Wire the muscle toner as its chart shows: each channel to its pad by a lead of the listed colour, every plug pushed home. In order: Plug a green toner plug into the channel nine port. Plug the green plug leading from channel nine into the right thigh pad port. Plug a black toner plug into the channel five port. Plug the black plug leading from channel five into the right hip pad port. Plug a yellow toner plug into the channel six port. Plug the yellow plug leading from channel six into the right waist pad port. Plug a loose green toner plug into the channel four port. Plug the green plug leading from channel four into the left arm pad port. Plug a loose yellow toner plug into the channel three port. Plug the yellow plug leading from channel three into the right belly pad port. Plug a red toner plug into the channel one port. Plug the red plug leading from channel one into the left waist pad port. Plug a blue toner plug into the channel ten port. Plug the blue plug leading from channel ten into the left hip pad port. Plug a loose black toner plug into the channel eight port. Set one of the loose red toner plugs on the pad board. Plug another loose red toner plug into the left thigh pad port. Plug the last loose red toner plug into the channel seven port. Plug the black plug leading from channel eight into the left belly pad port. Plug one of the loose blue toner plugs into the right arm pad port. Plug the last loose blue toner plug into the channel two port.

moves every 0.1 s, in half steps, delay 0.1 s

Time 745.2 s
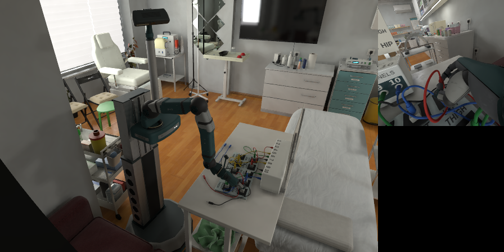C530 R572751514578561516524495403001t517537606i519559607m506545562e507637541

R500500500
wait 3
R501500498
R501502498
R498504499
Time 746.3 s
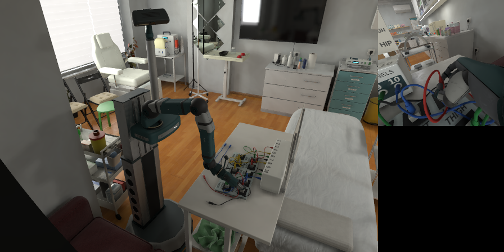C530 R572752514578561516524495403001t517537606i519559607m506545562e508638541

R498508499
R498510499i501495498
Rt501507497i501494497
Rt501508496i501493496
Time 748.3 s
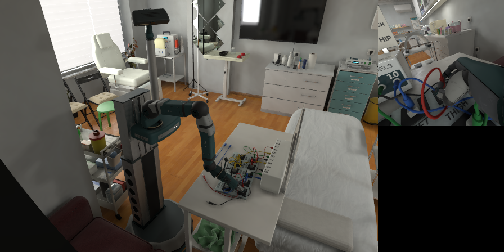C530 R572756515578561517525495403000t519539604i518560608m506545562e509642541

R498494499t500504499
R498494499t500503499i501494497
hold
Rt501503499i501495497
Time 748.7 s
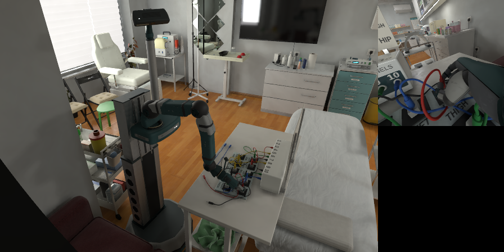C530 R572756515578560517525495403000t517538605i518560608m506545562e509641541

R498496496498500499500
Rt501502499
hold
Ri501496498m500500501
R498498499i501497498
Rt500501500i500499500m500499500
R497500498t500499500i500501500m500500499
Rt500497500i499503500
R492496498500502500500t500495501i499504499
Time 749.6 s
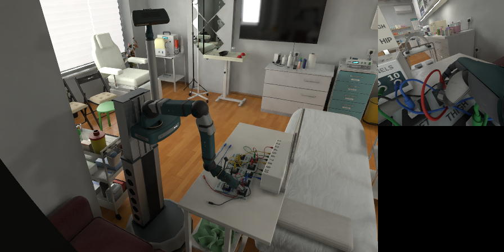C530 R572755515578560516525494403001t517537606i518562609m506545562e509641541

R478478494
R466458492500504500500i500501500m500499502
R464428491500506500500t500498500m500499506
R469408494499504502500t500498500i500499500m500498507
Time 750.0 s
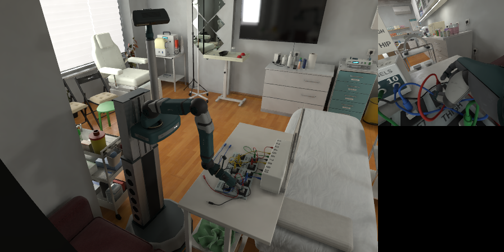C530 R567749514578560514522494403007t517532607i517565608m506544563e505632541

R471412506493496512500m500499507
R470430520484486523500t500498500m500500506
R464460535476474537500
R454486543470466547500
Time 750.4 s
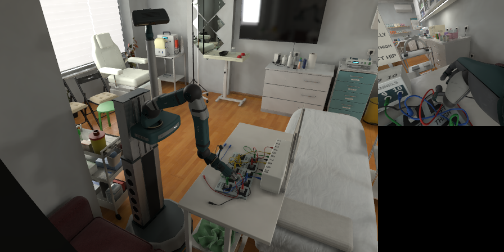C530 R560732515570570513529489405008t517530606i518564608m506543572e497613545

R449496549467458553500m500500501
R447498548469454554500m500500501
R448498546471452550500
R448498546472450548500
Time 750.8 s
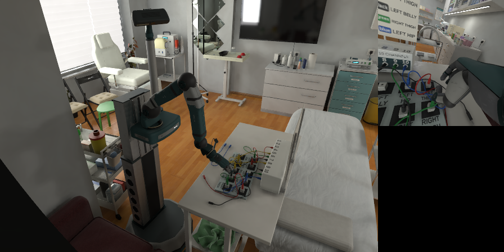C530 R547732525535593510561486422009t517530606i518564608m506543574e491602551

R448498546475446548500
R447498543476444546500
R448498542478442543500
R450500543480440542500
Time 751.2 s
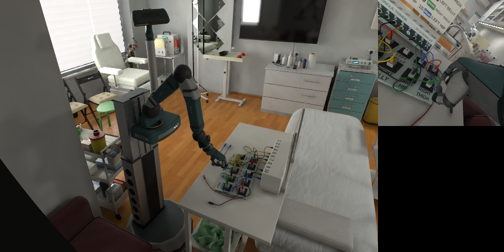C530 R534732533500600498589499454009t517530606i518564608m506543574e485595557

R448500542483440541500
R449502540485438538500
R449514540488436537500
R451534536487440530500
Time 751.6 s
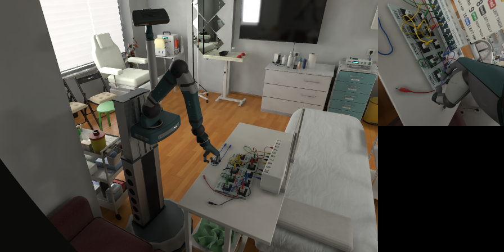C530 R522733541477595479597523496009t517530606i518564608m506543574e483591562

R466570527482458503500
R480600514478478474500
R492600507478492457500
R497586505479498456500
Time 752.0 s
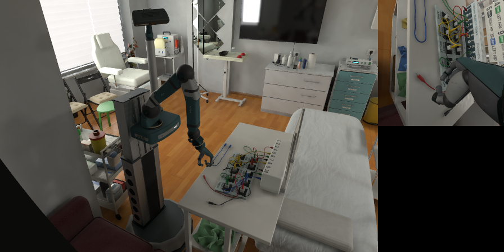C530 R516749545488591460596521518009t517530606i518564608m506543574e499609556

R498564503484500463500
R498546503489500475500
R499524502495500488500
hold
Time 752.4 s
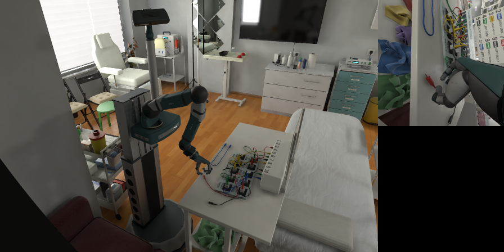C530 R516761545507587451598502518009t517530606i518564608m506543574e510629552

hold
hold
R498512503490492497500
R494524506484484495500
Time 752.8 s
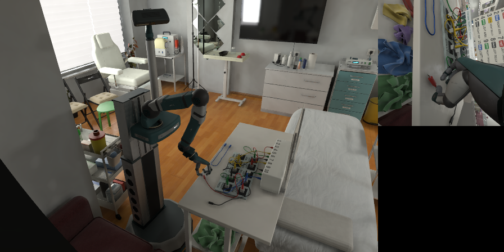C530 R517761545509586450598500518009t517530606i518564608m506543574e511631552

R494532506488488497500
R496530502t501504500i501496500
R497518501498498499500t501502499i501497499
Rt500504500i500497500
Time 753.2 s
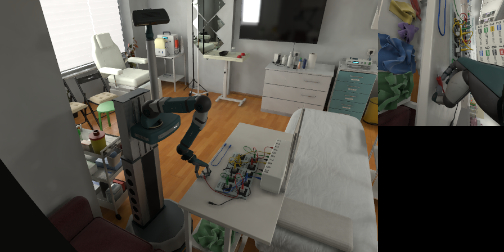C530 R516767546514582445597500525006t517531606i518563607m506543574e513640551

R500506500t500500499i500499500
Rt500502499i500497499m500500498
R498506499t501504498i501495498m500500497
R498506499502502501500m500500497
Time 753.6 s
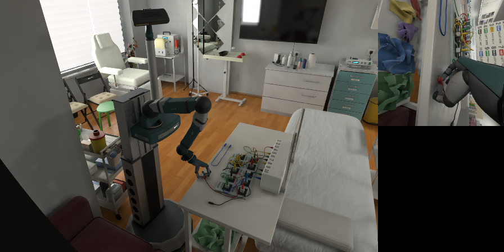C530 R516767546515582445597500525003t517534605i518561606m506543573e513640552

R498504499514512504500m500500497
R498504496527526506500t501503500m500500497
R498504496538536506500m500500497
R498504496542546503500i501496500m500500497
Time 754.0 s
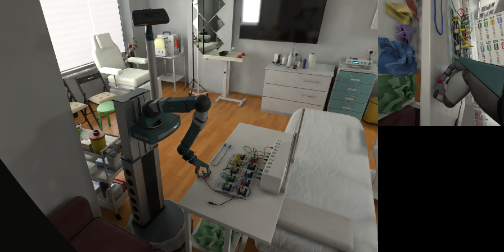C530 R516767546507589455599499513001t517535605i519559605m506543569e511635551

R498504496544550500500m500500497
R498504496541552496500
R498504496539554493500t501504499i500496500m500500497
R498504496538554490500t500503499m500501498
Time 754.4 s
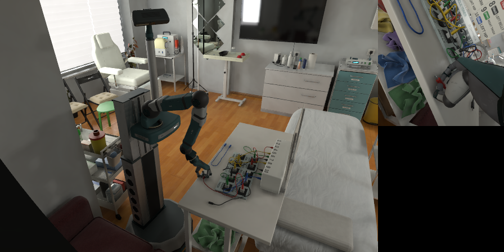C530 R515768547497599484597499477000t518535605i519558606m507543565e509630548

R496504495536556486500i500498500m500501498
R496504495533556482500t501501499i500499500m500501500
R497504498534554478500t501501500i500500501m500500501
R496504500531554474500t501500501m500500503
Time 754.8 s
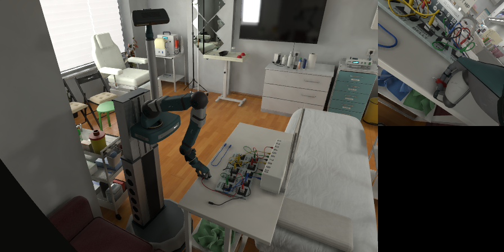C530 R515768548508599509580499441001t517535605i519558607m507545564e508632545

R496506500529552470500i499500501m500499504
R496506500529550466500t500499501m500499504
R497508501527548460500m500500504
R498508499525544457500m500500503
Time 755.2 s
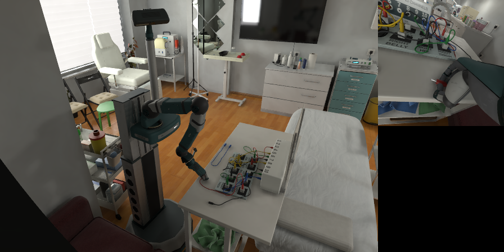C530 R516768549536591522553499415001t518535605i518559607m507543568e510642543

R497508501522538455500m500500503
R497508501518530457500m500500501
R500508500511518474500m500501500
Rt500499500i500501500m500500499
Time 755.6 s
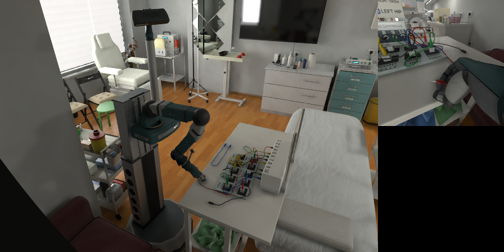C530 R516767549566572521531499405002t518534606i518559608m507544569e511657541

Rt500498500i500502500
hold
hold
Ri500496501m500500506
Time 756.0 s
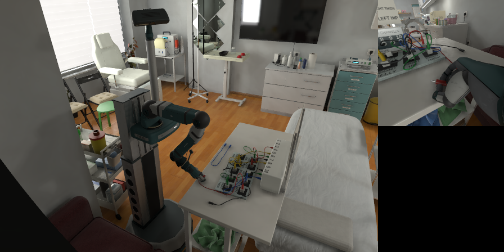C530 R517767548567571521530499405004t518532605i518560607m507544568e511657541

hold
Ri500496501
R501508503t500502500i500500499
R501508503503500499500t500504499i500498498m499500502
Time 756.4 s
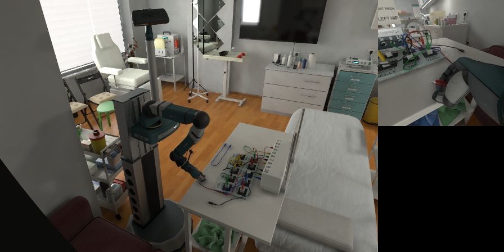C530 R516767548567571520530499405003t518532606i518557608m507543571e511657541

Rt500506498i501496497m499501498
Rt500506497i501495497m500500497
Rt500506498i501495498m500500497
R502504501m500500497
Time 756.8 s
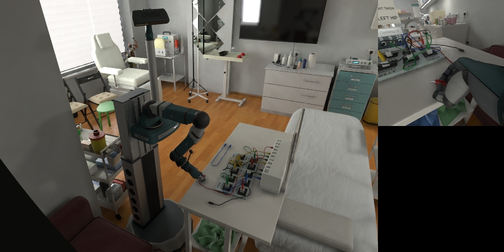C530 R516767548567571521530500405001t518534605i519557607m506544568e511658541

R502488501m500500497
R502472501m500500497
R500462500t501504498m500501498
R500462500t500502499i500497499
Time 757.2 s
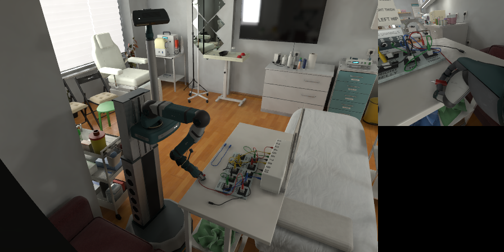C530 R517764549567571521530500405001t518534606i519557608m506544564e511652541

R500474500i500498499m500500501
Rm500500502
R500500500
Rm500500502
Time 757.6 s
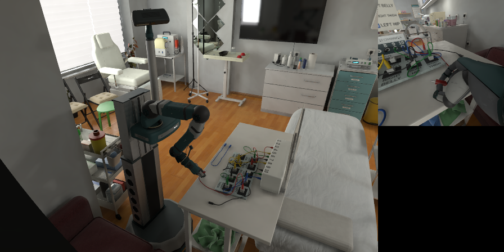C530 R517759549568571521530500404002t518534606i518558608m506545565e510649542

hold
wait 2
R500500500500500500500
R500508500
R500526500
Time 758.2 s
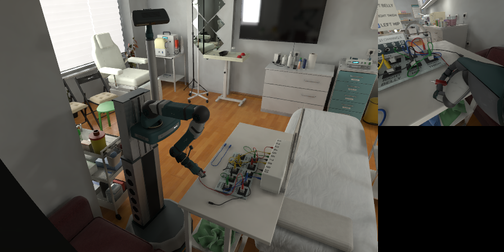C530 R517760549568571521530500405002t518534606i518558608m506544566e511650542

R500538500
R500540500
R499530497t500501500i500498499
R499514497t500501500i500499500
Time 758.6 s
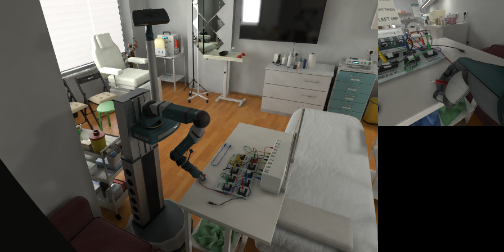C530 R517767549568570521530500404002t518534606i518558607m506544566e511658541

R498506499t500498500i500503501
Rt499496500i499505501
hold
hold
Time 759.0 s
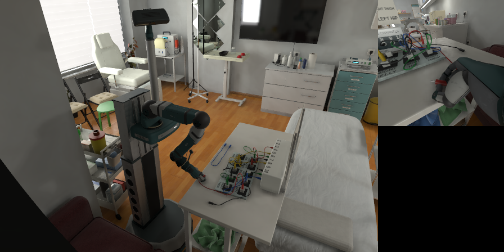C530 R517767549568571521530500405005t518531605i519559607m506544566e511658541

Rt499498501i499504502
R497502498i499504502
Rt499503501i500497502m500499508
R497502498
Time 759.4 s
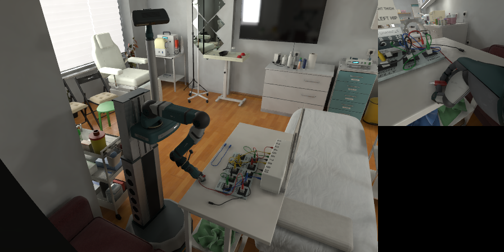C530 R516767548568571520529499404006t518531606i518560607m506544568e511658541

R497502501t499504500
Rt500501499i500498499
Rt500504498i501496497m500501500
R500504500t500506497i501494496m500500497
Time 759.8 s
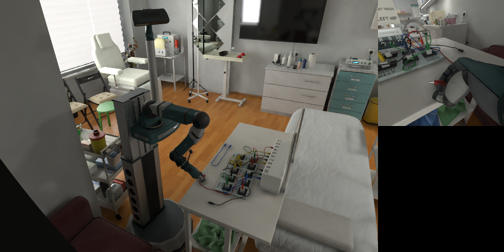C530 R516767548568571520529499404003t518533606i518558608m506543572e511658541

Ri501494497m500500497
Rm500500497
R500494500m500500497
R500478500t500506498m500500497
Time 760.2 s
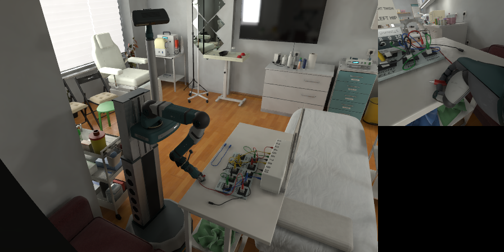C530 R516767548568571521529500404001t518534606i519557607m507543568e511657541

R500464500t500505498m500500497
R501458498t500503499i500497499m500500497
R501466498t500502499m500501498
R500484500m500501500
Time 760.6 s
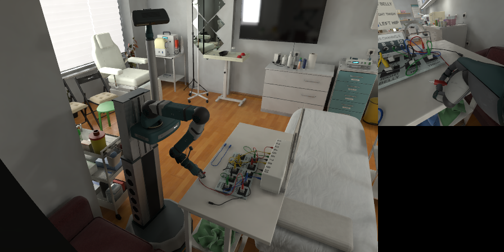C530 R516759548568571521529500404002t518534607i518557608m507544565e510649541

R500496500500500500500m500500501
Rm500500502
R498500499
hold
R500498500t500503498
R516482493505500507500t500505497i501495497m500500499
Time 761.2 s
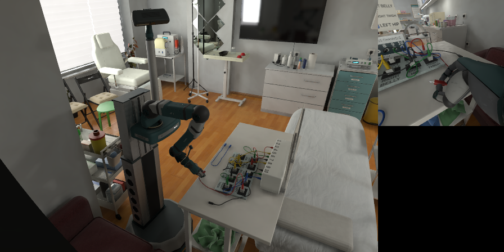C530 R516759548568571520529500404002t518533607i518557608m507544566e510648541

R532462484510500515500t500506497i501494497m500500498
R539436476516504516500t500507497i501493497
R540418470522510517500t501508496i502492496m500501498
R540406459531520522500t501510495i502491495
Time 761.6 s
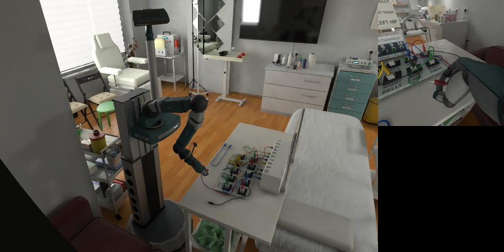C530 R523749545561575526526511404001t518534606i519557608m507544565e502620546

R537402448540528528500t501511494i502490494
R536398442542534531500t501512494i501489494m500500499
R534396441542538531500t501512494
R536394442539540529500
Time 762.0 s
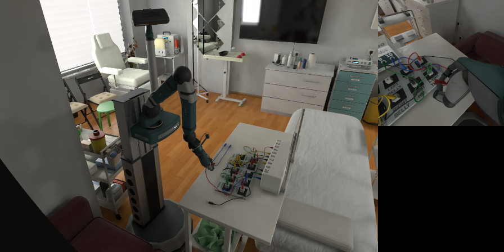C530 R530728535553577535501541409001t518534606i519556607m507545563e478590556

R538396450534540522500i502489494
R546400480520540498500
R556406514507540472500
R574424536507532467500t501511494i501490494
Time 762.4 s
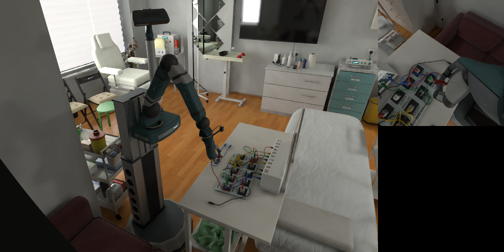C530 R540706528560573533473558423001t518534606i519556607m507545563e467582565

R591444546513524477500t501509496i501492496
R602466547517520487500t501508496i502493496
R602484552519518490500t501509496i502492496
R602524552518516497500t501510495i502491495
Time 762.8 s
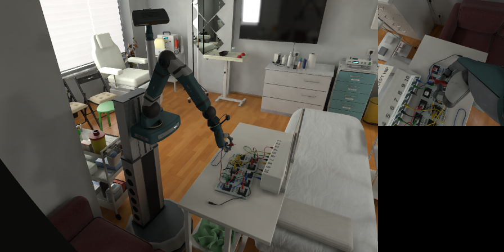C530 R559695536576560527469569434001t518534606i519556607m507545563e471583569

R602564547519514504500t501512494i501489494
R603588546518514508500i501489493
R601592549517514510500t501513493i501488493
R596590553515514511500
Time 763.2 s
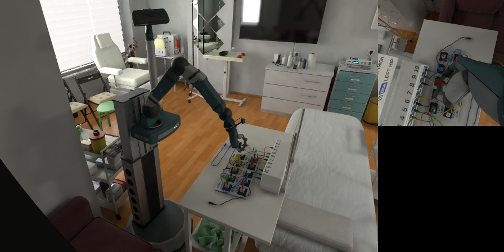C530 R581708546577559526460575448001t518534606i519556607m507545563e493597568

R592588556514514512500
R590590559512514511500
R583594557510514510500
R556600539506508506500
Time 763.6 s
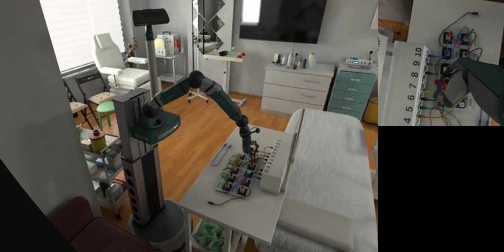C530 R601727558574563524448576461001t518534606i519556607m507545563e511619572

R528604519502504504500
R512594503
R510580494
R510562494
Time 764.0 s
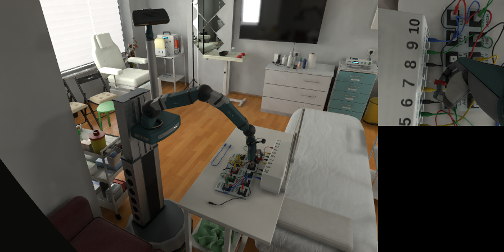C530 R607747562573565523444575464001t517534606i519556607m507545563e518636572

R508548493
R503528495t502512494i501489494
R499510497t502508497i501493497
R500500500501502498500t502506497i498495497
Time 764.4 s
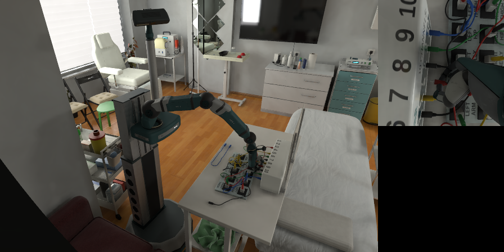C530 R609756561573565523445575464001t517534606i524555607m507545563e519642572

Rt501506497i495495498
hold
hold
hold
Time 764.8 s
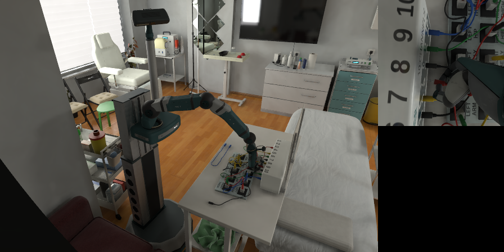C530 R609756561573564522445575465001t518534607i518556608m507545563e519642572

hold
hold
R501498494497486501500
R502496492492476502500
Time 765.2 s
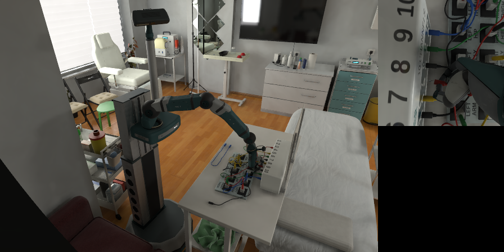C530 R609756560572565524446575462001t518534606i518557608m507545563e519642571

R501496494495482501500
hold
hold
R500500500
R500500500500500500500
